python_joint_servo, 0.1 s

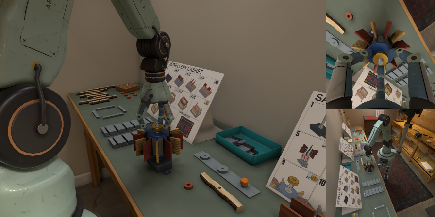R joints 26 14 123 6 36 -81, 341 -170 146, 0 0 -100, 64 77 0, 47, tips 0 -32 147, 27 16 147, -27 16 147. Torso joints 274. Base. Camera -334 -258 455, 93 9 -34, 9 -100 -3
arm.servo_j([0.451, 0.243, 2.145, 0.110, 0.629, -1.416])
arm.gripper.move(0.047)
arm.move_thumb(0.000, -0.032, 0.147)
arm.move_index(0.027, 0.016, 0.147)
arm.move_middle(-0.027, 0.016, 0.147)
torso.move(0.274)
base.move(0.000, 0.000, 0.000)

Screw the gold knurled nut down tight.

arm.servo_j([0.448, 0.243, 2.144, 0.102, 0.629, -1.899])
arm.move_index(0.027, 0.015, 0.147)
arm.move_middle(-0.028, 0.016, 0.147)
